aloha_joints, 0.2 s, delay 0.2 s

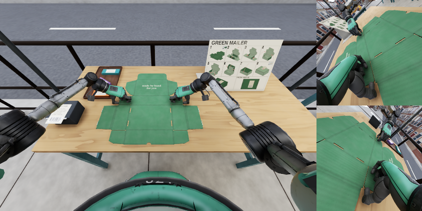R joints 43 21 -32 60 74 -75 -77, 542 -129 -2, 1 6 -100, 9 99 6, 29, tips 16 16 107, 16 77 107, 6 43 74, -10 40 66, -21 39 60. L joints 54 37 -57 56 103 -68 -86, 542 219 -2, 2 -7 -100, -9 99 -7, 30, tips 16 -16 107, 16 -78 108, 6 -44 74, -10 -40 66, -21 -39 60. Torso joints 286. Base. Head 0 49. Camera 112 0 552, 60 0 -80, 0 -100 0
[0.935, 0.654, -0.994, 0.971, 1.801, -1.186, -1.505, 0.31, 0.016, -0.016, 0.107, 0.016, -0.078, 0.108, 0.006, -0.044, 0.074, -0.010, -0.040, 0.066, -0.021, -0.039, 0.060, 0.748, 0.374, -0.564, 1.056, 1.295, -1.312, -1.335, 0.31, 0.016, 0.016, 0.107, 0.016, 0.077, 0.107, 0.006, 0.043, 0.074, -0.010, 0.040, 0.066, -0.021, 0.039, 0.060, 0.286, 0.000, 0.000, 0.000, -0.002, 0.849]

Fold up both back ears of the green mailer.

[0.935, 0.657, -0.997, 1.017, 1.789, -1.176, -1.460, 0.31, 0.016, -0.016, 0.107, 0.016, -0.078, 0.108, 0.006, -0.043, 0.074, -0.010, -0.041, 0.066, -0.021, -0.039, 0.060, 0.741, 0.390, -0.557, 1.090, 1.299, -1.326, -1.318, 0.30, 0.016, 0.016, 0.107, 0.016, 0.077, 0.107, 0.006, 0.043, 0.074, -0.010, 0.040, 0.065, -0.021, 0.039, 0.059, 0.285, 0.000, 0.000, 0.000, -0.003, 0.849]
